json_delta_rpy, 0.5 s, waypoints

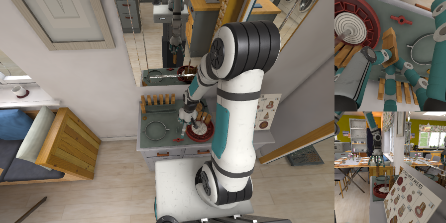R 436 25 237, 1 0 -100, 63 78 1, 6, tips 0 -10 146, 90 -29 145, 6 10 146, -6 10 146, -89 -29 145. Base. Camera 12 181 1017, 55 -5 -83, -9 -100 0

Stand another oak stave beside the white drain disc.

{"arm": {"position": {"x": -3.1, "y": -136.6, "z": 15.0}, "rotation": {"roll": -0.2, "pitch": 0.3, "yaw": 22.8}, "grip": 0.09, "thumb": {"thumb_x": 0.0, "thumb_y": 27.3, "thumb_z": -21.6}, "index": {"index_x": 0.9, "index_y": -0.1, "index_z": -0.2}, "middle": {"middle_x": -11.5, "middle_y": -23.5, "middle_z": -18.0}, "ring": {"ring_x": 12.6, "ring_y": -22.3, "ring_z": -18.0}, "little": {"little_x": -0.1, "little_y": 0.1, "little_z": -0.1}}, "base": {"forward": 0.0, "left": 0.1, "turn_left": 0.0}}
